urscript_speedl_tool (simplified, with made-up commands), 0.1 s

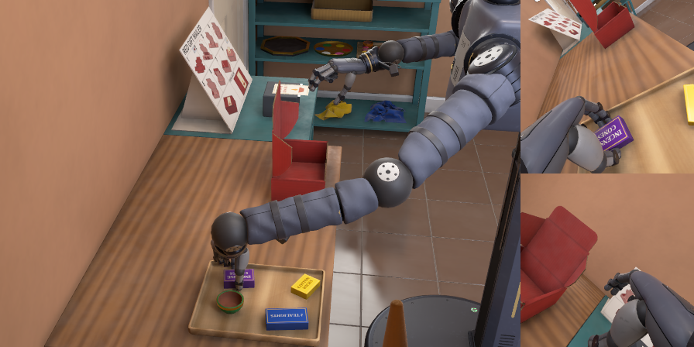R 188 800 1795, -56 82 -13, -80 -57 -18, 76, tips 15 1 124, 23 92 125, 6 92 125, -10 40 66, -21 39 59. L -45 943 1148, 1 100 0, 6 0 -100, 37, tips 15 -21 124, 24 -73 125, 6 -73 125, -10 -40 60, -21 -39 54. Base. Camera 1763, 0 51 86, 100 0 0

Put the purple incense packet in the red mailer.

right: speedl(in_tool([0.000, 0.000, 0.000, 0.00, 0.00, 0.00]), a=5)
right: rq_move(55)
right: set_thumb([0.000, 0.000, 0.000])
right: set_index([0.000, 0.000, 0.000])
right: set_middle([0.000, 0.000, 0.000])
right: set_ring([0.000, 0.000, 0.000])
right: set_little([0.000, 0.000, 0.000])
left: speedl(in_tool([0.000, 0.001, -0.004, 0.00, 0.00, 0.00]), a=5)
left: rq_move(197)
left: set_thumb([0.000, 0.000, 0.000])
left: set_index([0.000, 0.000, 0.000])
left: set_middle([0.000, 0.000, 0.000])
left: set_ring([0.002, -0.004, -0.013])
left: set_little([0.000, 0.000, 0.000])
set_base([0.000, 0.000, 0.00])
